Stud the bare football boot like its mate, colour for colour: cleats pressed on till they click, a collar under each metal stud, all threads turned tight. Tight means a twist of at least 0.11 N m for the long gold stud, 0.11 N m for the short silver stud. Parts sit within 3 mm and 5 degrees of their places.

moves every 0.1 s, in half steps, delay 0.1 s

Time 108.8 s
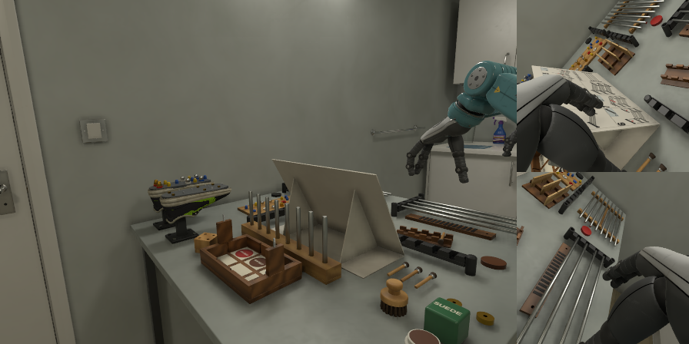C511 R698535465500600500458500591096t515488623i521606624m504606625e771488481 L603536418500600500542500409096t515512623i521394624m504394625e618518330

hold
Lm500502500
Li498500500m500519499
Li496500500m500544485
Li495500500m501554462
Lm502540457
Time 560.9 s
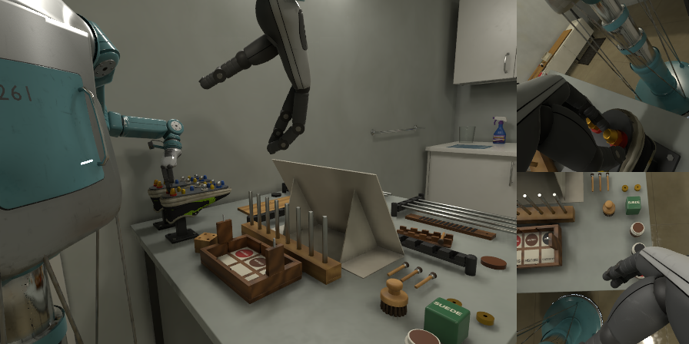C511 R496497346431565531571570511096t515488623i521606624m504606625e465467274 L418556499500600500476500597012t516472624i515433625m507456571e371495473

L496496500500386500500m499500502
L498498500500384500500m499500502
L498498500500384500500m500500502
L498500500500384500500
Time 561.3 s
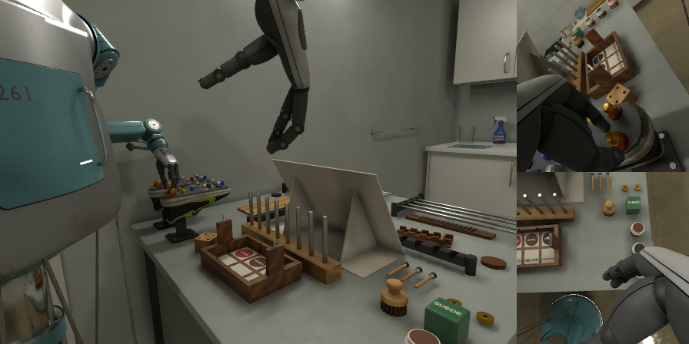C511 R496497346431565531571570511096t515488623i521606624m504606625e465467274 L418556500500600500414500551012t515472624i515434625m506456573e359502457

L498500500500384498500
L500500500500386498500e494538398
L500500498500388500500e504536409
L498500498500388500500e502520432
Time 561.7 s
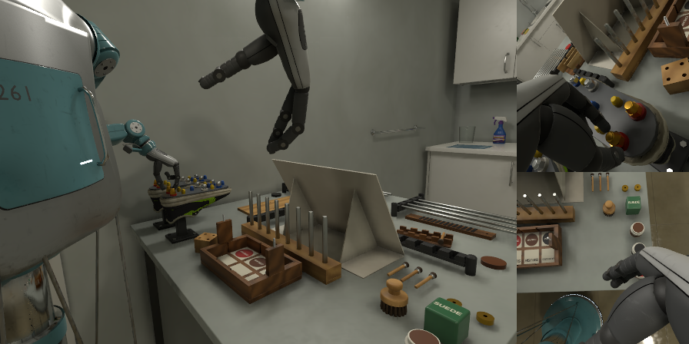C511 R496497346431565531571570511096t515488623i521606624m504606625e465467274 L417555500500600500404500471012t515472624i515434625m507456574e354509436

L498500498500390500500e502512454
L498500498500388500500e516520475
L500500500500386500500e530528498
L500500502502384500500e540532525
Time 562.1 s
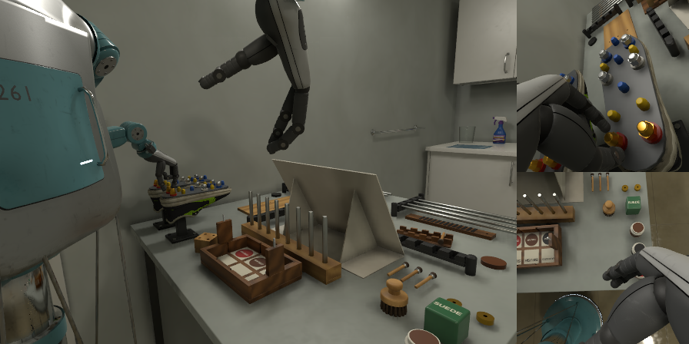C511 R496497346431565531571570511096t515488623i521606624m504606625e465467274 L417556499500600499454499411012t515472624i515434625m507456574e356513426

L500500502502382502500e571550532
L498502502502382502500
L500502500500382502500e629568525
L502504498498394502500
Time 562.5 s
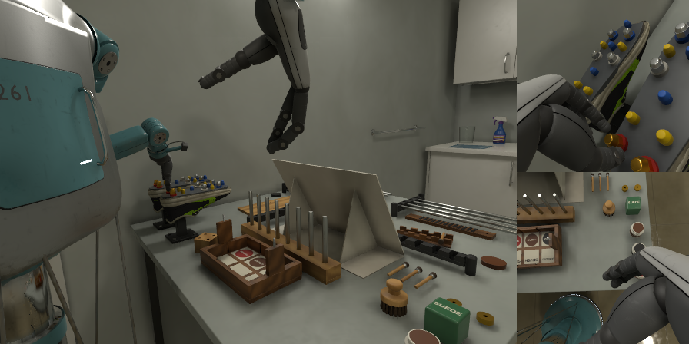C511 R496497346431566531571569511096t515488623i521606624m504606625e465467274 L417555499501600501535500406012t515472624i515434625m507456574e370523429

L502504500498414502500e631542505
L500504500498428502500e652536475
L500508496498436502500e654524471
L502506496498460502500e601508484
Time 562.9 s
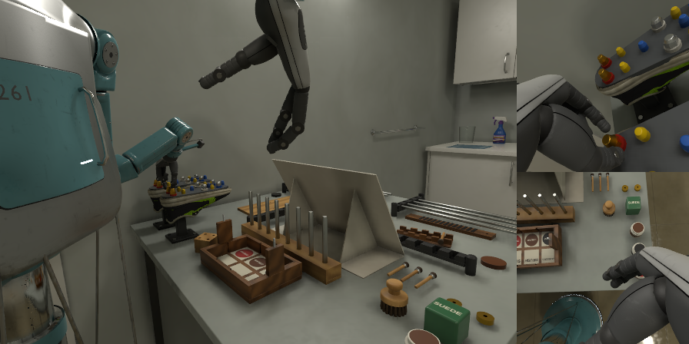C511 R496497346431566531571569511096t515488623i521606624m504606625e465467274 L417556499501600501585500448012t515472624i515434625m507456574e398533430

L500504498498484502500
L498502500
L498502500498500500500
hold
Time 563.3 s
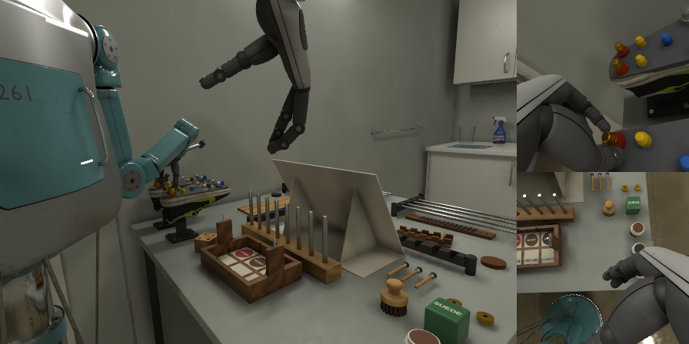C511 R496497346431565531571569511096t515488623i521606624m504606625e465467274 L417556499500600501593500464012t515472624i515434625m507456574e411534428

hold
hold
L500500500500472500500e556496501
L500500500500448500500t500497500i500502500e601488506
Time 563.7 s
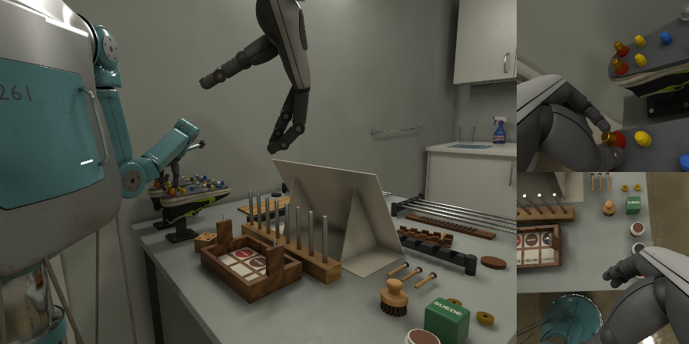C511 R496497346431565531571570511096t515488623i521606624m504606625e465467274 L417557499500600500593500464012t515472624i515434625m507456574e411534428

L504502500500458500500t500495500i500504500
Li500504500
Lt500496500i500504500
Lt500496500i500499500
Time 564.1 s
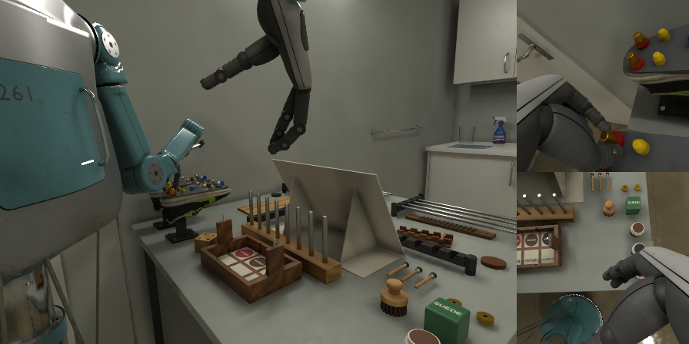C511 R496497346431565531571570511096t515488623i521606624m504606625e465467274 L418557499500600500599500489007t515468624i516437625m507456574e424532429

Lt500499500i500501500
Lt500492498i501508498m500500498
Lt501485495i502516495m500500497
L500500498500508500500t502481492i503520492m500500497e505500492
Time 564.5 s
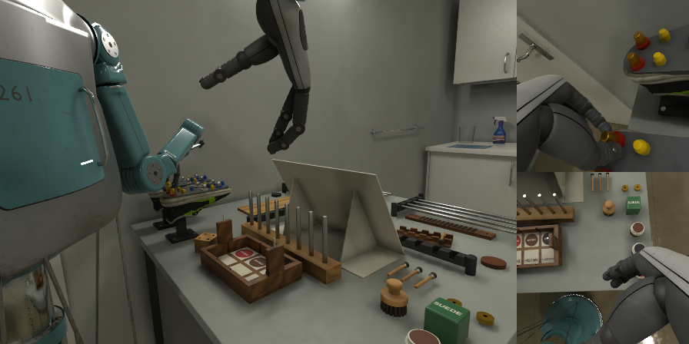C511 R496497346431565531571570511096t515488623i521606624m504606625e465467274 L417557499500600500599500488004t515466624i516438625m507456574e424532429

L500500500500546500500i503518493m500500497e497504458
L498500502500588500500t502480493i504519493m500500497e423516448
L498498502502608500500m500500497e337514467
L496498502502610500500m500500497e287494498
